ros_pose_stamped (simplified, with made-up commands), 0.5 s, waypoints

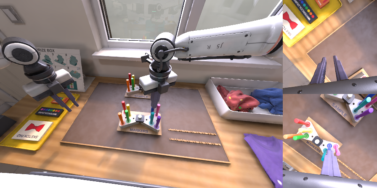R 418 -26 168, 0 0 -100, 50 -86 0, 0. L 379 360 160, 0 0 -100, 87 -50 0, 25. Base. Camera 149 8 527, 68 6 -73, 9 -100 0
right_pose: {position: {x: 0.4176, y: -0.0258, z: 0.1683}, orientation: {x: -0.965, y: -0.260, z: 0.000, w: 0.001}}
right_gripper: {position: 0.0000}
left_pose: {position: {x: 0.3791, y: 0.3603, z: 0.1596}, orientation: {x: -0.866, y: -0.500, z: 0.000, w: 0.000}}
left_gripper: {position: 0.0248}
base: {forward: 0.0000, left: 0.0000, turn_left: 0.000}

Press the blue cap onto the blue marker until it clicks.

right_pose: {position: {x: 0.4164, y: -0.0243, z: 0.1473}, orientation: {x: -0.966, y: -0.260, z: 0.000, w: 0.002}}
left_pose: {position: {x: 0.3794, y: 0.3600, z: 0.1589}, orientation: {x: -0.866, y: -0.500, z: 0.000, w: 0.001}}
base: {forward: -0.0004, left: 0.0000, turn_left: 0.000}
